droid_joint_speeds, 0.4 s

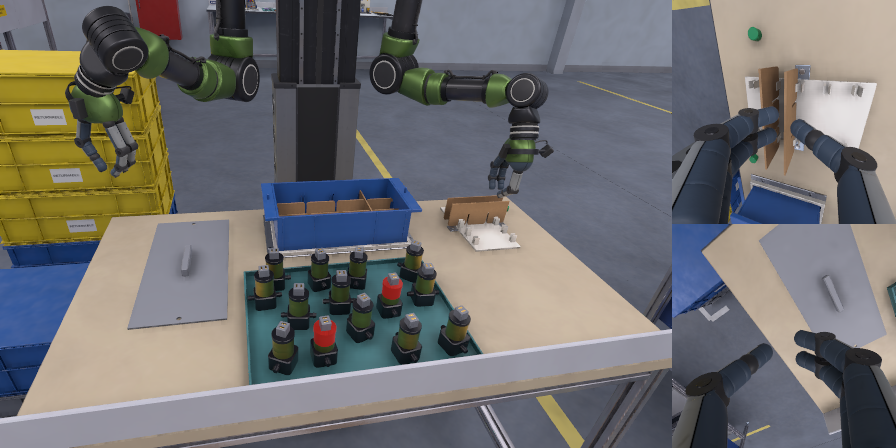R joints 31 -3 119 -42 -107 -111, 343 -460 222, 0 0 -100, 45 89 0, 21, tips 0 -20 146, 12 18 146, -12 18 146. L joints 40 -14 113 16 -83 136, 304 401 115, -30 2 -95, 95 -8 -30, 12, tips 0 15 145, 12 -14 146, -12 -14 146. Torso joints 844. Base. Camera 1145 -202 561, -83 19 -52, 19 98 5

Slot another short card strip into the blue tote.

[0.00, 0.00, 0.00, 0.00, 0.00, 0.00, 0.83, 0.000, 0.000, 0.000, 0.000, 0.000, 0.000, 0.000, 0.000, 0.000, 0.05, 0.01, -0.05, -0.01, 0.03, 0.01, 0.90, 0.000, 0.000, 0.000, 0.000, 0.000, 0.000, 0.000, 0.000, 0.000, 0.000, 0.000, 0.000, 0.000]
